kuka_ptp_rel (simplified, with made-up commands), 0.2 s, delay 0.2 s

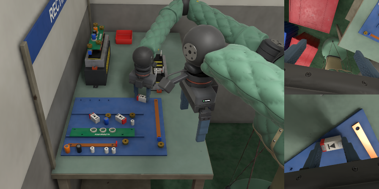R joints 109 67 -111 125 -86 83 1, 614 -332 32, 0 0 -100, -83 56 0, 45. L joints 135 50 -104 114 -56 97 -117, 607 208 368, 0 0 -100, 0 -100 0, 110. Torso joints 506. Base. Camera 853 729 876, -17 -77 -61, -98 21 2

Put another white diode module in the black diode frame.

R: PTP_REL {A1 2.95, A2 1.23, A3 0.64, A4 0.19, A5 2.65, A6 2.44, A7 -2.59}
R: GRIP(34.9)
L: PTP_REL {A1 0.00, A2 0.01, A3 0.00, A4 0.06, A5 -0.02, A6 -0.03, A7 0.03}
